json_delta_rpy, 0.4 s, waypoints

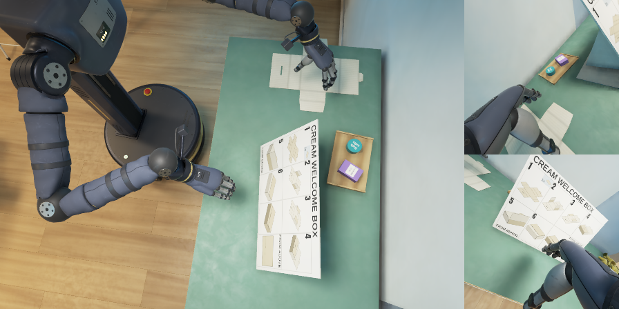R 507 -340 148, 0 0 -100, 100 0 0, 96, tips 15 -12 123, 21 106 124, 4 106 125, -13 107 122, -28 104 102. L 744 81 132, -7 -16 -99, -92 39 0, 96, tips 15 12 123, 21 -106 124, 4 -106 125, -13 -107 122, -28 -104 102. Base. Camera 662 -517 1121, -12 27 -96, 97 23 -5

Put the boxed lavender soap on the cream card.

{"right": {"position": {"x": -3.8, "y": -5.5, "z": -0.4}, "rotation": {"roll": 0.0, "pitch": 0.0, "yaw": -0.5}}, "left": {"position": {"x": -3.8, "y": 6.4, "z": 0.3}, "rotation": {"roll": 0.0, "pitch": 0.0, "yaw": 0.5}}, "base": {"forward": 3.0, "left": 0.0, "turn_left": -1.1}}
